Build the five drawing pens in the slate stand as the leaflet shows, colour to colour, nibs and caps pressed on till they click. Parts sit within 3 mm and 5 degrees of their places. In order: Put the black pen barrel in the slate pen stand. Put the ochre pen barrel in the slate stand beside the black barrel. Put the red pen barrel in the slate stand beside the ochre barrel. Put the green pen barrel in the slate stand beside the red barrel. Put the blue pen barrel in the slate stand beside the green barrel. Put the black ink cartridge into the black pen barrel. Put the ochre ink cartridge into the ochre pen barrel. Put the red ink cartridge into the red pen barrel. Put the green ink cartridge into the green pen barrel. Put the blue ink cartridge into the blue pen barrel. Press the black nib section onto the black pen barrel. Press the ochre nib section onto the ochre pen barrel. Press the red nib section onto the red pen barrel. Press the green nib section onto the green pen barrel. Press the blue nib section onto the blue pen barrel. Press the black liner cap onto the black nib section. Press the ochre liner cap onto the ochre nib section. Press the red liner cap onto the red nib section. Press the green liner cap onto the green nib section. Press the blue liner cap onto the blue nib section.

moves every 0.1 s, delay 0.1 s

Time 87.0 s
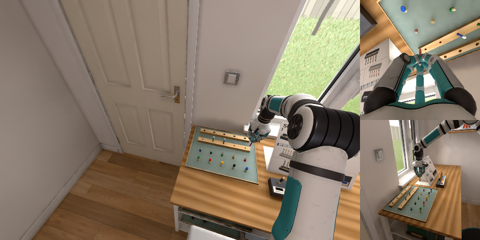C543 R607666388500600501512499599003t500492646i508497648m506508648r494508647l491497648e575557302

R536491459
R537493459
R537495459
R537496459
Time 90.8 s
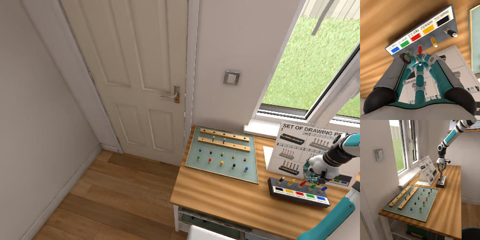C543 R653677338500600500512500599003t500491646i509497648m506508648r494508647l491497648e594553283

R499518498
R499512498
R499505499
hold
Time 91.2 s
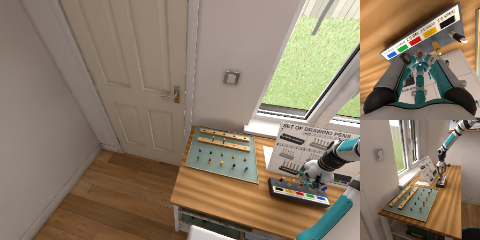C543 R652684338500600500512500599003t500491646i509497648m506508648r494508647l491497648e596555285

hold
R499500499t500503499i492503495m495493495r504495497l508503495
Rt500501499i497501498m498498498r501498499l503501498
Rt500499500i501500500m500501500r500501500l499500500
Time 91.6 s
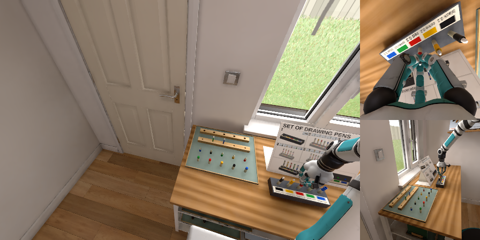C543 R652684338500600500512500599004t500491647i509497648m506508648r494509647l491497648e596555285

R499499499r500501500
Rt500499500m501500500r500501500l499500500
R499497499t500499500i501500500m501500500r499501500
R499490500t500497499i503499499m502502499r498502499l497499499
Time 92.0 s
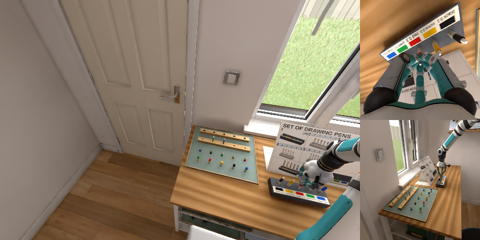C543 R652683338500600500512500599007t500490647i511497648m507510648r493510647l489497648e596554285

R496484503t500494500i508497499m504506499r496505499l493498499
R485483511t500491500i509497499m505507499r495507499l491497499
R473486520t500490501i509497500m505508500r494508501l490497500
R465491528t500493500i506498500m503505500r496505501l494498500
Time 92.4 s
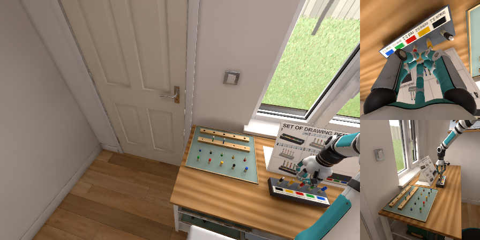C543 R646677343500600500512500599024t500480647i519494647m512516647r488517646l481494646e591551285

R461495532
R459498533t500499500
R458499533
R458499533
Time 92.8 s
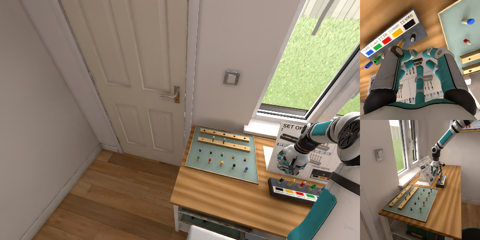C543 R630676356500600500512500599030t500477647i522493647m513519647r486519647l478493647e585551289

R459499533
R459499533
R459499533
R459500532
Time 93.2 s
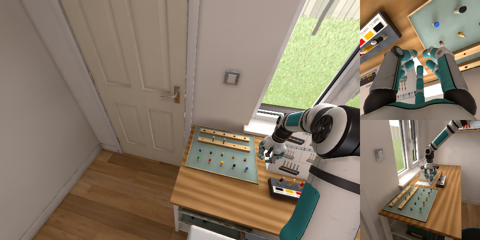C543 R612676371501600500512500599030t500477647i522493647m513519647r486519647l478493647e578553295

R459500533
R459500533
R459501532
R459501533
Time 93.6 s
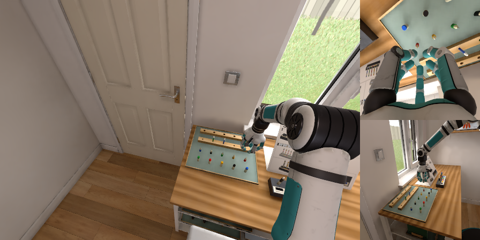C543 R593676385500600499512500599030t500477647i522493647m513519647r486519647l478493647e571556303

R459501533
R459503532
R460504532
R460505533
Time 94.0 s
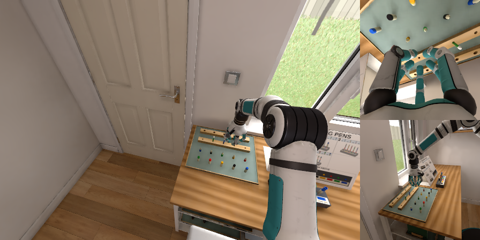C543 R572678402500600499512500599030t500477647i522493647m513519647r486519647l478493647e562566313

R461506532
R465508528
R472510523
R481511515
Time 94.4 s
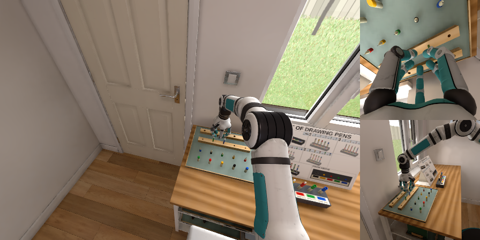C543 R557682414500600499512501599030t500477647i522493647m513519647r486519647l478493647e555577321

R489511508
R496506502
hold
hold
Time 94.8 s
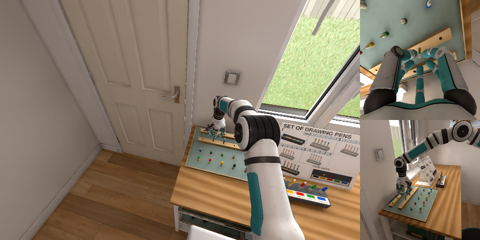C543 R554685417500600500512500599030t500477647i522493647m513519647r486519647l478493647e554581323

hold
R501499499
R502499499
hold
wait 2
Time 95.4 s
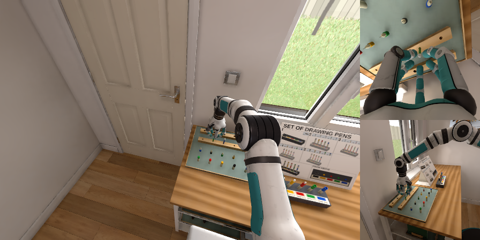C543 R554685417500600500512500599030t500477647i522493647m513519647r486519647l478493647e554581323

R501507498t500504500i496501500m498497500r503496500l503501500
R502514498t500505500i495502500m497496500r504495500l505501500
R502515499t500505500i495502500m497496500r504495500l505501500
R501510499t500505500i494502500m497495500r504495499l505501500
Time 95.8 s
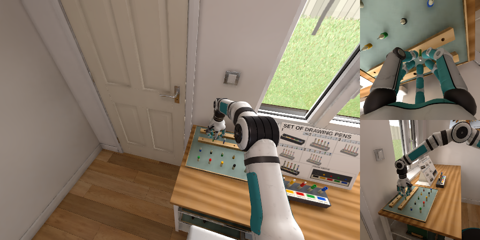C543 R554690417500600500512500599021t500482647i518494647m511515647r489515647l482494647e554583324

R500505498t500505500i494502500m497495500r504495500l505502500
Rt500505500i494502500m497495500r503495500l505502500
R501499499t500505500i494502500m496495500r503495500l505502500
Rt500506499i494502499m496495499r504494499l506502499
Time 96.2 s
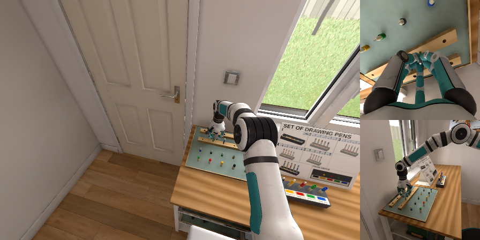C543 R554692417500600500512500599009t500488647i512496648m508510648r493510648l487496647e554584325

Rt500506499i492502500m496494499r505493501l506502499
Rt500506499i492503501m495493501l507502500
Rt500501499i498501498m497496501r501498497l508502501
Rt500504497i491503493m496494494r506492494l505502496
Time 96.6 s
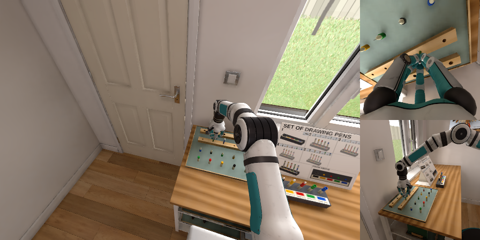C543 R554692417500600500512500599004t500490648i509497651m506508651r494508651l490497650e554584325

Rt500507496i487504491m493491491r508489492l509503492
hold
Ri488504493m494492493r507490494
hold
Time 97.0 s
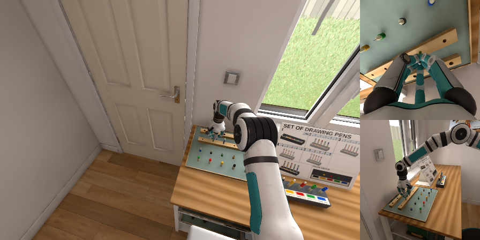C543 R554692417500600500512500599003t500490647i509497649m505507648r495508649l490497648e554584325

R500497499
R500490499
R501480498
R504469496
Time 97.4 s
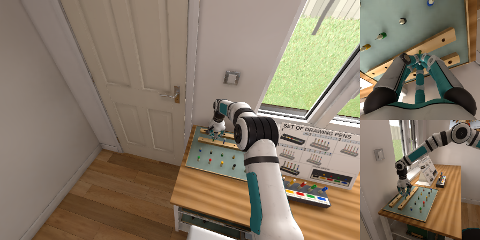C543 R554688416500600500512500599003t500490647i508497649m505507647r495508649l490497648e554582324

R509462492
R519462485
R529466477m495492495l509504494
R536472472
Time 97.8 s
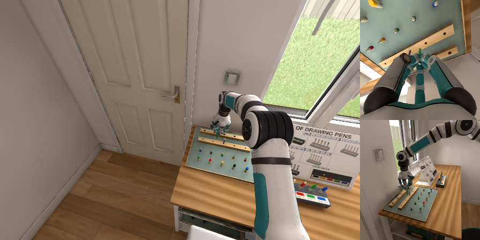C543 R562673411500600500512500599003t500490647i508497649m505507647r495508649l490497647e558570316

R539479470
R540485469
R541488468
R542490468
